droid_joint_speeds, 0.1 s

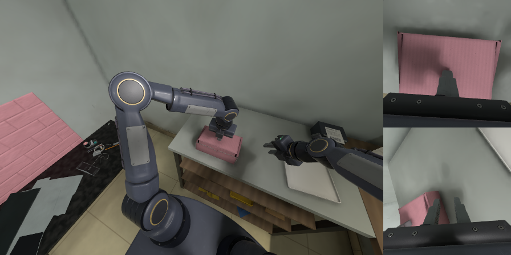R joints -6 10 -2 116 6 27 19, 476 -145 127, 46 38 -80, -28 -80 -53, 28. L joints 0 31 35 101 -45 64 54, 459 75 100, 16 0 -99, 0 -100 0, 0. Torso joints 387. Base. Camera 43 34 619, 60 29 -75, 43 -90 0

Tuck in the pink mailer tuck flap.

[-0.88, 0.02, -0.64, -0.10, -2.03, 0.35, 1.74, 0.75, 0.00, 0.05, -0.04, 0.05, -0.05, -0.09, 0.04, 1.00, 0.000, 0.000, 0.000, 0.00]
